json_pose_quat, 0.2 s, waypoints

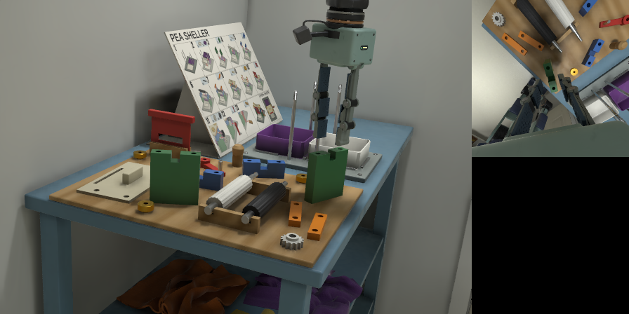R 529 168 1003, 0 0 -100, 83 -56 0, 40. Base. Camera 425 1176 1262, 25 -92 -31, -96 -28 6
{"arm": {"position": [0.529, 0.168, 1.003], "rotation": [0.000, -0.884, -0.468, 0.000], "gripper": 0.040}, "base": [0.000, 0.000, 0.000]}

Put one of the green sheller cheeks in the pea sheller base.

{"arm": {"position": [0.529, 0.166, 0.982]}}
